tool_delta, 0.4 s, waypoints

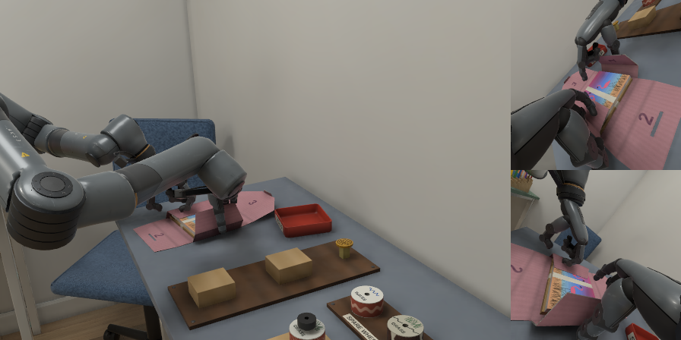R -106 472 1090, -2 94 35, -5 -35 93, 58, tips 16 -4 124, 28 97 125, 6 44 75, -13 40 67. L -236 494 1160, -7 100 0, -99 -7 -10, 24, tips 17 -18 108, 26 -74 109, 6 -44 75, -13 -40 67. Base. Camera 511, -2 33 95, 100 6 0

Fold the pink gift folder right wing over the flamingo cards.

R507515506506506497501t501499499i500500500m500500500r500500500 L496500507498500499502t500500500i500495503m500500501r500501501 B500500500
